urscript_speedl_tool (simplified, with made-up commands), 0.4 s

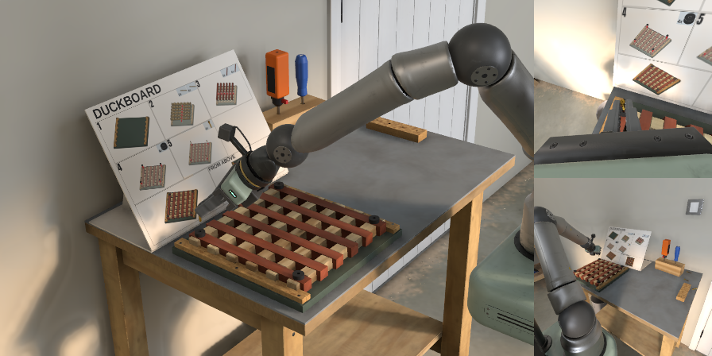R -147 799 1420, -72 66 22, 29 0 96, 8. Base. Camera 897, -2 46 89, 100 4 0

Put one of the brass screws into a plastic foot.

speedl(in_tool([-0.019, -0.007, 0.018, 0.00, 0.02, 0.01]), a=5)
rq_move(255)
set_base([0.000, 0.000, 0.000])
